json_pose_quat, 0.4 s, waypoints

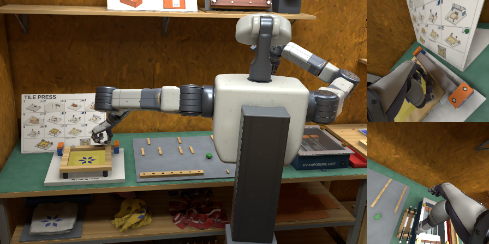R 612 -125 405, 0 0 -100, 100 0 0, 96, tips 15 -12 123, 21 106 124, 4 106 125, -13 107 122, -28 104 102. L 501 649 80, 0 0 -100, -6 -100 0, 9, tips 17 -30 107, 18 -63 108, 7 -45 62, -10 -43 56, -22 -42 51. Base. Camera -1201 210 869, 93 3 -36, 4 -100 4
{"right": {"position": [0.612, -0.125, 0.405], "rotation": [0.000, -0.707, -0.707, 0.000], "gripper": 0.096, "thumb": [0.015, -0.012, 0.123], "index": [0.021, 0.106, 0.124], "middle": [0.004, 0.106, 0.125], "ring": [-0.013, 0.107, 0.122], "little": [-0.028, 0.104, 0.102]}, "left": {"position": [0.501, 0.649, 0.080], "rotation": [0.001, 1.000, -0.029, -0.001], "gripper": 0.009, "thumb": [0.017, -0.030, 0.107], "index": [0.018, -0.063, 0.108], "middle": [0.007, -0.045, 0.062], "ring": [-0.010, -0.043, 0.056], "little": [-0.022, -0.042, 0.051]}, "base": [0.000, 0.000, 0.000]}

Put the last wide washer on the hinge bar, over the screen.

{"left": {"position": [0.501, 0.648, 0.075], "rotation": [0.000, 1.000, -0.029, -0.001], "gripper": 0.000, "thumb": [0.017, -0.035, 0.103], "index": [0.019, -0.055, 0.105], "ring": [-0.010, -0.044, 0.055], "little": [-0.021, -0.041, 0.051]}}
